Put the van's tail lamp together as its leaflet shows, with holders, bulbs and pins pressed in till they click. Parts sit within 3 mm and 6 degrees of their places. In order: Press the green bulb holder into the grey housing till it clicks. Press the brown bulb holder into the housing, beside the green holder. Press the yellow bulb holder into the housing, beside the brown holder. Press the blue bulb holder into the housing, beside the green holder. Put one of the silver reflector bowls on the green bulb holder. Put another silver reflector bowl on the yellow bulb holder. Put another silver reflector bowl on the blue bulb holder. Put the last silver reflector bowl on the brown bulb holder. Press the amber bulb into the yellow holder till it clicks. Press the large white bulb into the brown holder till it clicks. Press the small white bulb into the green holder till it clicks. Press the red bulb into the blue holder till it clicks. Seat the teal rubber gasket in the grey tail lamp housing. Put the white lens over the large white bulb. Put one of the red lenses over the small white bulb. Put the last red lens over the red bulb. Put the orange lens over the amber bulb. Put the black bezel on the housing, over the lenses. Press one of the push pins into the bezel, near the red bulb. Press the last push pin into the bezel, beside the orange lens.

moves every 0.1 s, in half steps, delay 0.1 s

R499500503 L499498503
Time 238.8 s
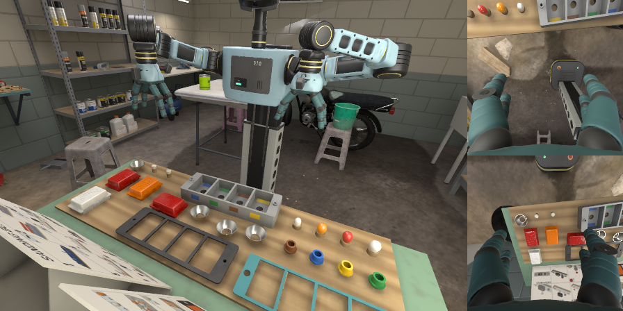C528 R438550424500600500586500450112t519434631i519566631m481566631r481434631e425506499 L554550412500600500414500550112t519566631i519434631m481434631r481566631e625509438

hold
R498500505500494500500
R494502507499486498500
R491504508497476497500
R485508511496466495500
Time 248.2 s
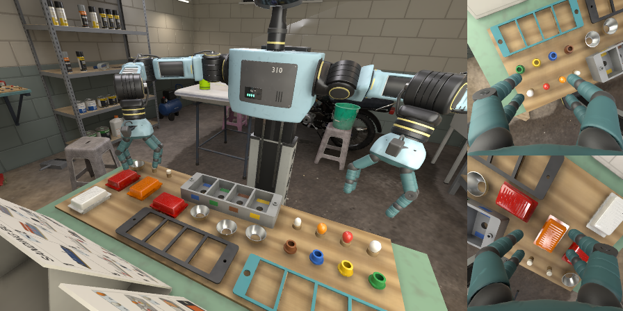C528 R435584395507599484401505490067t519460631i519543631m481543631r481457631e413528479 L575568342473595486433492574068t519541631i519457632m481457632r481543631e648525399

R529538473526548508500t500503500i500495500m500495500r500505500 L524586424468550535500t500488500i500511500m500511500r500489500e505504506
R522536481518532505500t500506499i500493499m500493499r500507499 L524582429471546532500t500495500i500512500m500512500r500488500
R515532489t500502500i500497500m500497500r500503500 L521572437473540526500t500494499i500505499m500505499r500495499
R507522497 L517558457479526517500t500498499i500502499m500502499r500497499
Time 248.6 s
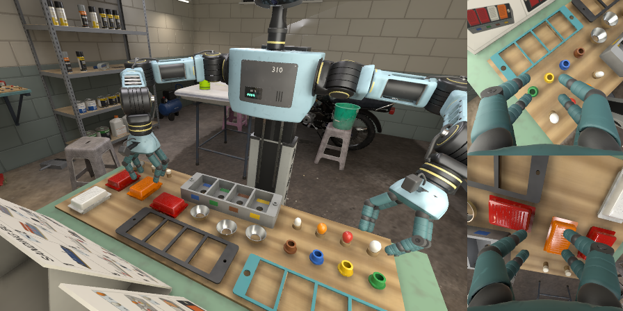C528 R440591390500600499402500519053t519466631i519535631m481535631r481465631e416530464 L578583329450585483459494591042t519528632i519470632m481470632r481530632e649527401

Ri500501500r500499500 L510542475486512509500t500494498i500507498m500507498r500493498
Rt500499500 L505524491t500499500i500503500m500503500r500497500
Lt500496500i500507499m500507499r500493499
R499500503 Lt500502501i500499501m500499501r500501501
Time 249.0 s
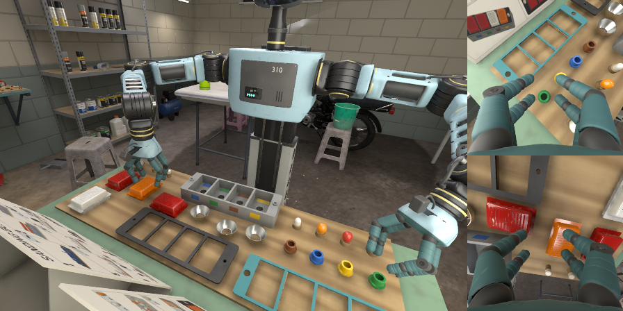C528 R441594390500600500402500521052t519466631i519534631m481534631r481466631e417531462 L580592323441579482470500595031t519524630i519476630m481476630r481524630e647526398

Lt500501501i500499501m500499501
hold
Li500499500m500499500r500501500
hold
L499498503
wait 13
L498496505
R497500504
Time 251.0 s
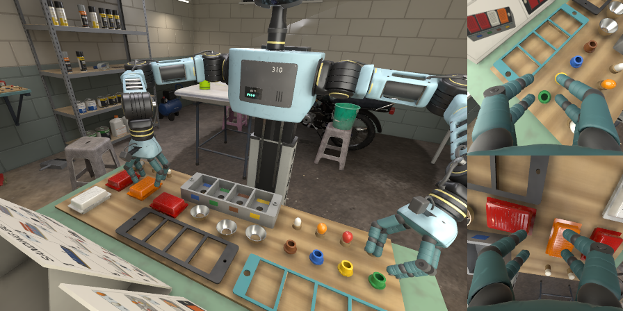C528 R441594390500600500402500521053t519465631i519534631m481534631r481466631e417531462 L580592323442579481470500595033t519524631i519476631m481476631r481524631e647526398

hold
hold
hold
hold
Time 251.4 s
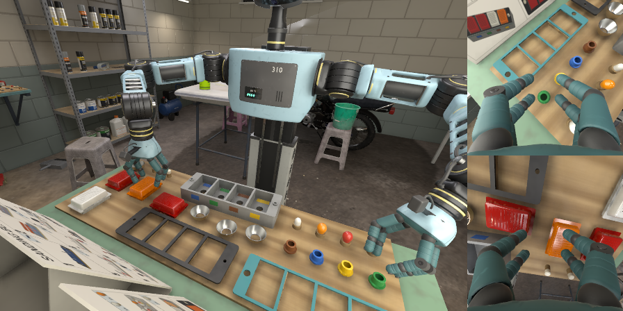C528 R441594390500600500402500521053t519465631i519534631m481534631r481466631e417531462 L580592323442579481470500595033t519524631i519476631m481476631r481524631e647526398

R501498502 L498514501
L497532499
L497548499
L499554498
L500548500
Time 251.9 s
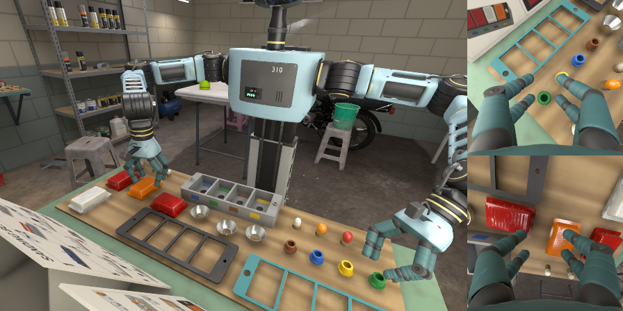C528 R441594390500600500402500521053t519465631i519534631m481534631r481466631e417531462 L580596323441579482470500595033t519524631i519476631m481476631r481524631e646525396

L501536502
L500520504
hold
hold
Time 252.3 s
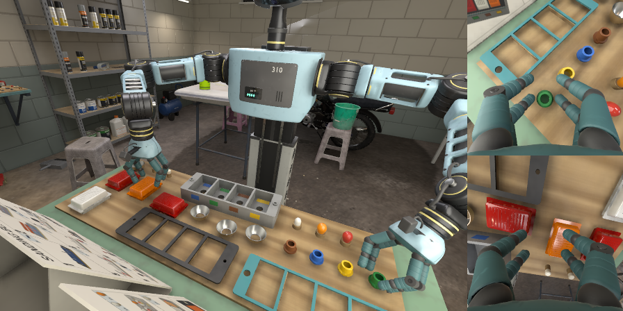C528 R441594390500600500402500521053t519465631i519534631m481534631r481466631e417531462 L580603323441579482470500595033t519524631i519476631m481476631r481524631e644525394

Lt500494500i500505500m500505500r500495500
hold
Lt500494500i500505500m500505500
Li500505500m500505500r500496500
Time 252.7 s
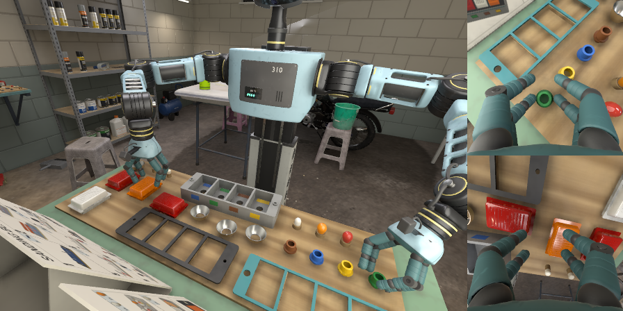C528 R441594390500600500402500521053t519465631i519534631m481534631r481466631e417531462 L580603323442579481470500595025t519520631i519479631m481479631r481521631e644525394

Lt500496499i500505499m500505499r500495499
Lt500499500i500502500m500502500r500497500
hold
Lt500501500m500502500
Lr500497500
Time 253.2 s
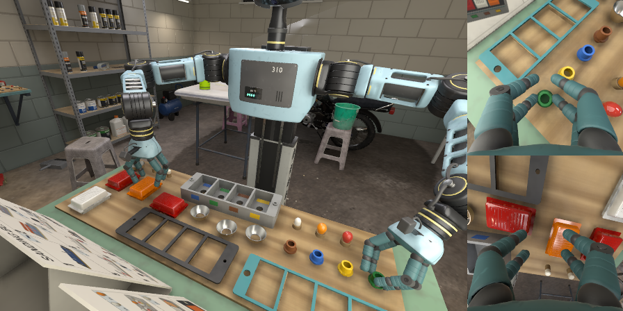C528 R441594390500600500402500521053t519465631i519534631m481534631r481466631e417531462 L580603323442579481470500595018t519517631i519483631m481481632r481518632e644525394

Lm500503500
hold
Lm500504499r500497499
Lr500496499
L499488503m500504499
L499466503m500504499
L495438504m500505499
L491408509m500505498
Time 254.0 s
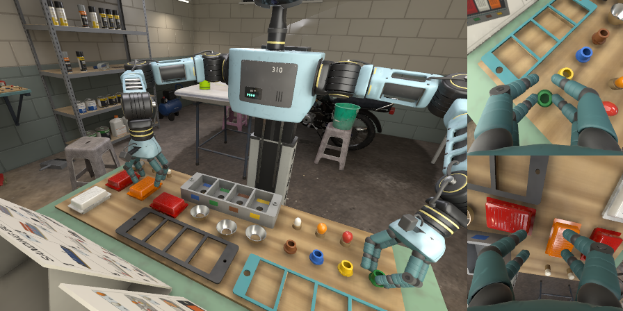C528 R441594390500600500402500521053t519465631i519534631m481534631r481466631e417531462 L580601323442579481470500595018t519517631i519483631m481482632r481518632e645525394

L472406524501504502500r500495498
L444426546501514502500m500505498
L418456565500520500500
L404480577500524500500
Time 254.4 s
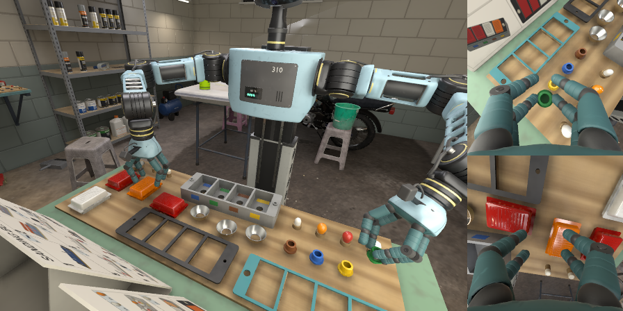C528 R441594390500600500402500521053t519465631i519534631m481534631r481466631e417531462 L574587327441579484474500596018t519517631i519483631m481482631r481518631e648526399

L397492582500526500500m500506498r500494498
L396498585501526502500
L396498585501526502500
L396500585501524502500
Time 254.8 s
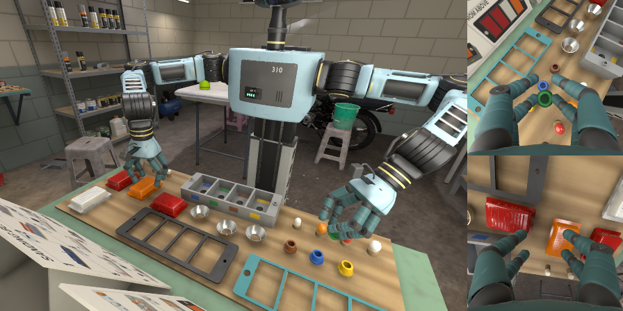C528 R441594390500600500402500521053t519465631i519534631m481534631r481466631e417531462 L557586341439579492487500599018t519517631i519483631m481482631r481518631e646525396

L396500585501524502500
L395500586501524502500m500507498r500493498
L395500586501526502500
L395500586501526502500
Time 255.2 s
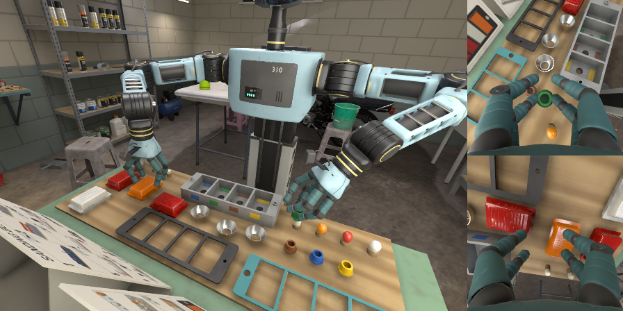C528 R441594390500600500402500521053t519465631i519534631m481534631r481466631e417531462 L539586354439579501501500600018t519517631i519483631m481482631r481518631e640522388

L396500585500526500500
L396500585500524500500
L396500585501524502500
L396500585499524503500m500508498r500492498e400482443
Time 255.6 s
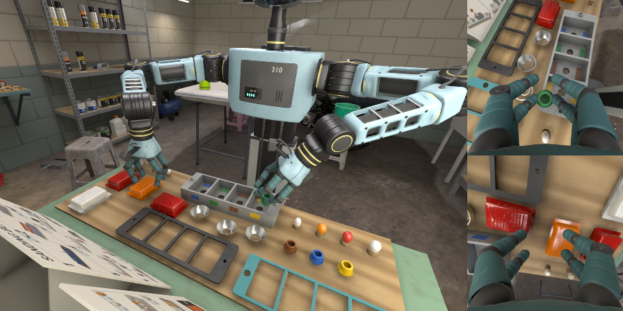C528 R441594390500600500402500521053t519465631i519534631m481534631r481466631e417531462 L524586366440579509514500599018t519517631i519483631m481482631r481518631e629519378

L396500585499524503500e389482449
L396500585501524502500e379486456
L401502580501524502500
L411504573501522502500
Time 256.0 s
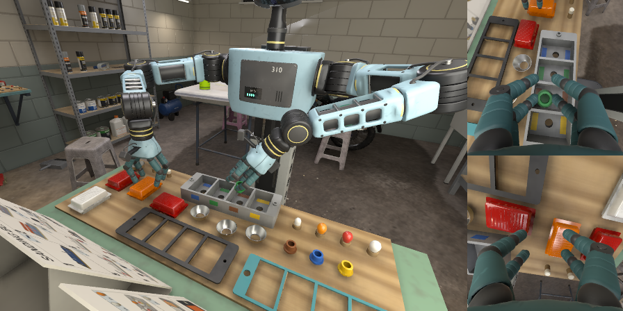C528 R441594390500600500402500521053t519465631i519534631m481534631r481466631e417531462 L504586382442579518529500596018t519517631i519483631m481482631r481518631e611516369

L432508557501518502500r500492498
L458516538m500509497
L478516519r500491497
L493512508
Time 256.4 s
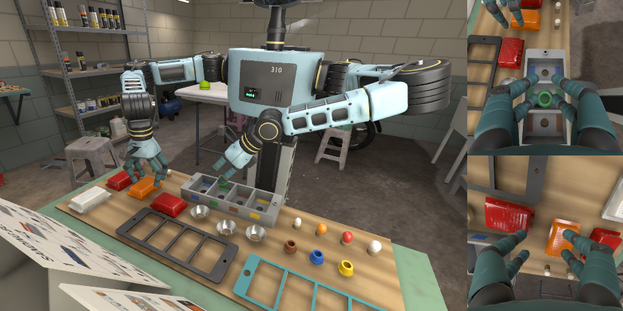C528 R440594390500600500402500521053t519465631i519534631m481534631r481466631e417531462 L494588391443579524538499593018t519517631i519483631m481482631r481518632e596517365

hold
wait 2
Lr500491497
Lm500510497
hold
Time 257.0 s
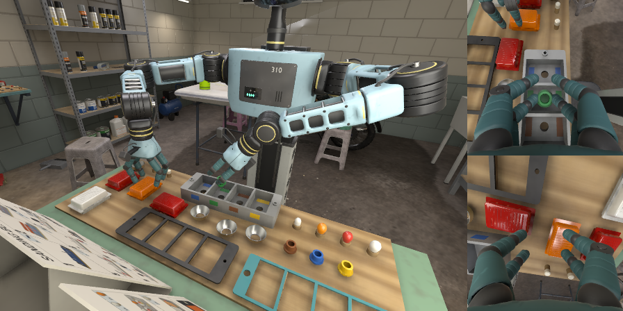C528 R441594390500600500402500521053t519465631i519534631m481534631r481466631e417531462 L493589391443579524538500592018t519517631i519483631m481483631r481517631e594518365

hold
hold
Lm500510496r500490496
L504500500
hold
hold
hold
Lm500511496
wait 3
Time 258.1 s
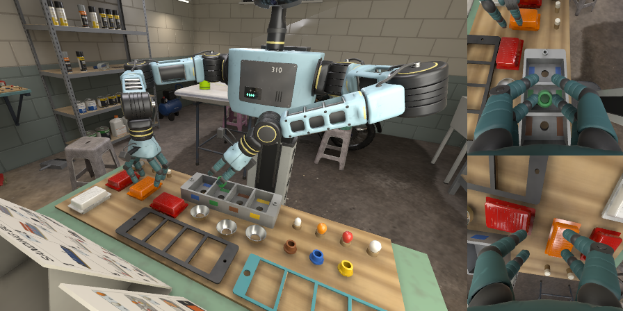C528 R441594390500600500402500521053t519465631i519534631m481534631r481466631e417531462 L493589391443579524538500592018t519517631i519483631m481483631r481517631e594518365

Lr500489496
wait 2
L502518504
L501538502
L503554501
L503556501
L503548501m500512496e484520499
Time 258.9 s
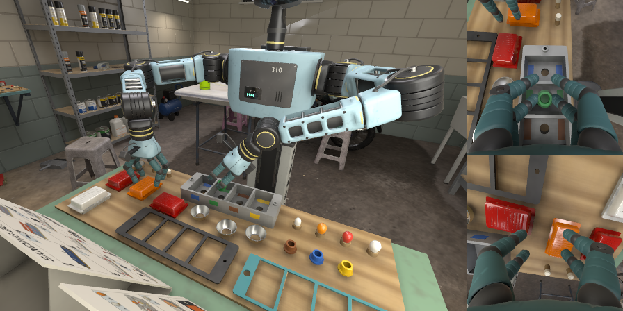C528 R441594390500600500402500521053t519465631i519534631m481534631r481466631e417531462 L493593391443579524538500592018t519517631i519483631m481483631r481517631e593520365

L502534504
L501520502498500501500r500488496
hold
hold
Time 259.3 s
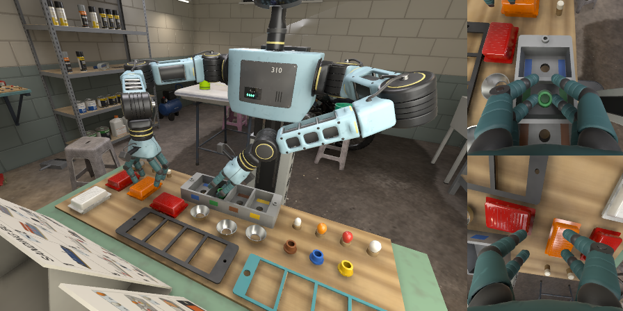C528 R441594390500600500402500521053t519465631i519534631m481534631r481466631e417531462 L493601391443579524538500592018t519517631i519483631m481483631r481517631e591523365

L503502501
hold
hold
hold
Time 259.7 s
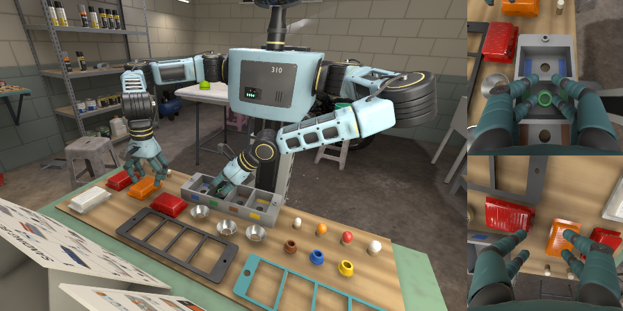C528 R441594390500600500402500521053t519465631i519534631m481534631r481466631e417531462 L493601391443579524538500592018t519517631i519483631m481483631r481517631e591523365

L501504502t500506500i500494500m500506497r500494497
Lm500505498r500495498
Lt500505500m500504498r500496498
Lm500503498r500497498
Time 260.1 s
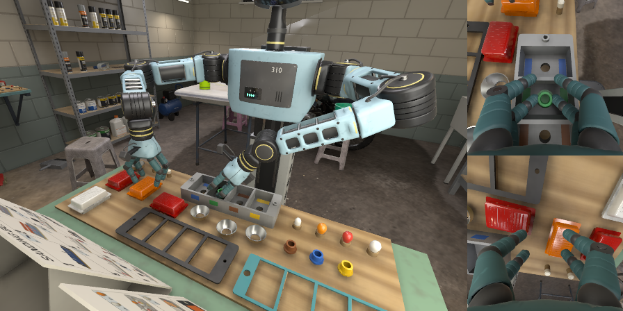C528 R441594390500600500402500521053t519465631i519534631m481534631r481466631e417531462 L493602391443579524538500592026t519521631i519479631m481483630r481518631e591523365

Lm500502499r500498499
Lm500501499r500499499
Lm500500499
Lm500499500r500500499
Lm500498500r500501500
Lm500498501r500501501
Lt500501500m500497501r500502501
Lm500497501r500503501
hold
L504496503t500501501i500499501
L504486503
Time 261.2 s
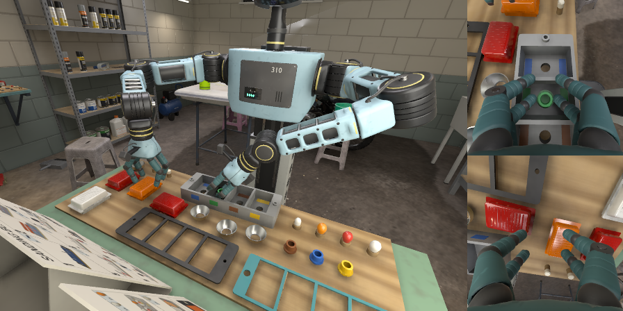C528 R441594390500600500402500521053t519465631i519534631m481534631r481466631e417531462 L493602391443578524538500592029t519523631i519477631m481478631r481521631e591523365

L504478503
L501474502
L501478502t500494499i500506499m500504500r500496500
L501486502
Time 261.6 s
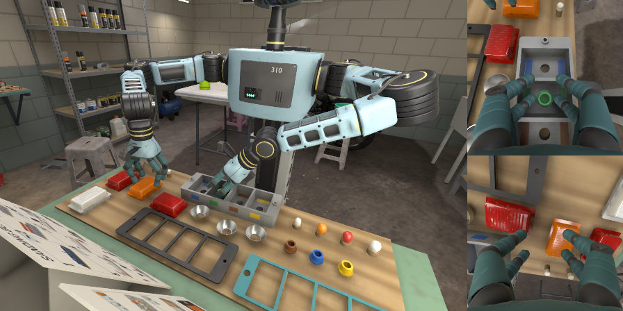C528 R441594390500600500402500521053t519465631i519534631m481534631r481466631e417531462 L493599391443579523538500592031t519524632i519476632m481478631r481522631e592522365

L501492502t500494499i500506499m500504500r500496500
L501494502t500495500i500505500m500504500r500496500
Lt500496500i500504500m500504500r500496500
Lt500496500i500504500m500504500r500496500
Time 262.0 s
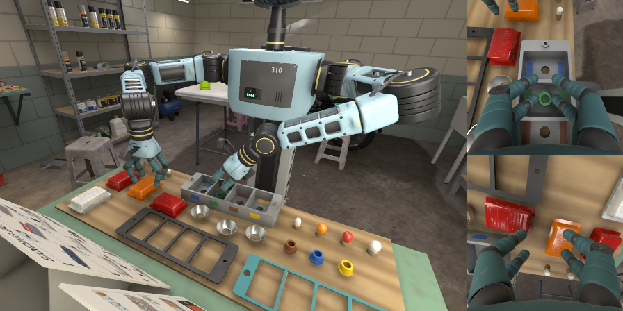C528 R441594390500600500402500521053t519465631i519534631m481534631r481466631e417531462 L493597391443579524538500592018t519517631i519483631m481482631r481518631e592521365

L504498503t500496500i500505500m500504500r500496500
Lt500496500m500504500r500496500
Li500504500m500504500r500496500
L501500502i500503499m500502499r500498499
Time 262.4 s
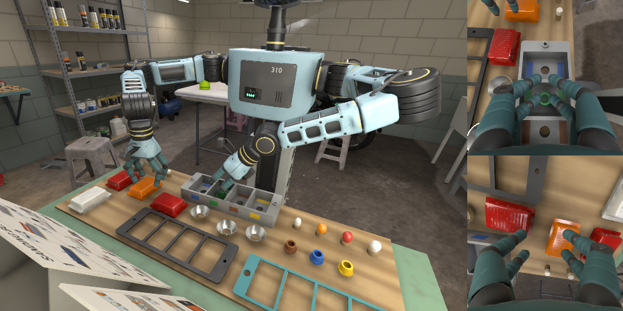C528 R441594390500600500402500521053t519465631i519534631m481534631r481466631e417531462 L493597391443579524538500592008t519512631i519488631m481487631r481513631e592521365

L501502502t500495498i500508497m500507497r500493497
L501504502t500499500i500502500m500501500r500499500
L501506502t500497499i500505499m500505499r500495499
L503508501t500495498i500508497m500508497r500492497
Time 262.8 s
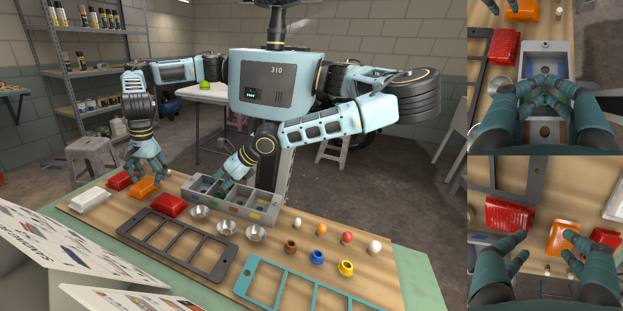C528 R441594390500600500402500521053t519465631i519534631m481534631r481466631e417531462 L493597391443579524538500592000t519508630i519493630m481492629r481509629e592521365

L504512503t500501500i500499500m500499500r500501500
L504514503t500502501i500496501m500497502r500503502
L502518504
L501520502t500501501m500496503r500504503
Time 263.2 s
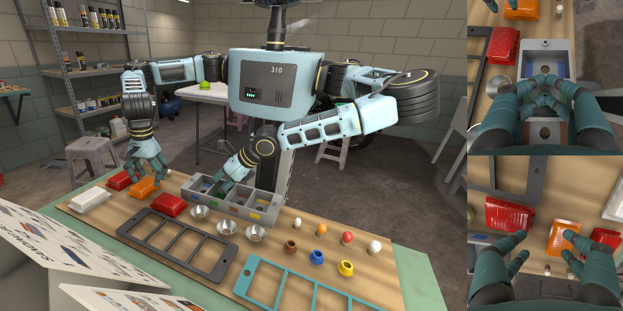C528 R441594390500600500402500521053t519465631i519534631m481534631r481466631e417531462 L493599391443579523538500592000t519509630i519493630m481493629r481507629e592522365

L501520502m500495503r500505503
Li500499501r500506503
L503514501m500494503r500507503
Lm500493503
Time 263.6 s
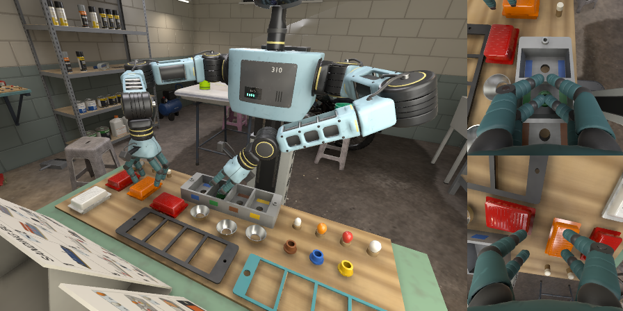C528 R441594390500600500402500521053t519465631i519534631m481534631r481466631e417531462 L493600391443579523538501592003t519510631i519490631m481493629r481506629e591523365

Lm500492504r500508504
Lm500491504r500510504
L501512502m500490504r500511504
L501506502r500512504
L501496502t500506500i500495500m500483504r500519504
L501482502t500515500i500486500m500470503r500531503
L505466497m500467502r500534502
